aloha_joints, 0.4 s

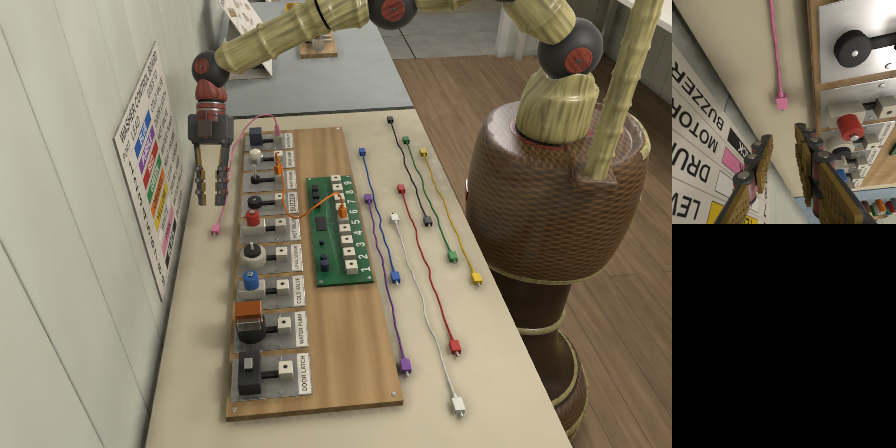R joints -7 45 49 22 39 69 -103, 782 260 93, -7 58 -81, -100 -9 2, 27. Torso joints 272. Base. Camera 344 1217 807, 13 -78 -62, -99 -15 -1
[-0.128, 0.783, 0.847, 0.389, 0.674, 1.200, -1.803, 0.21, 0.272, 0.000, 0.000, 0.000]

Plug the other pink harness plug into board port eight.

[-0.133, 0.835, 0.847, 0.374, 0.673, 1.161, -1.849, 0.21, 0.272, 0.000, 0.000, 0.000]
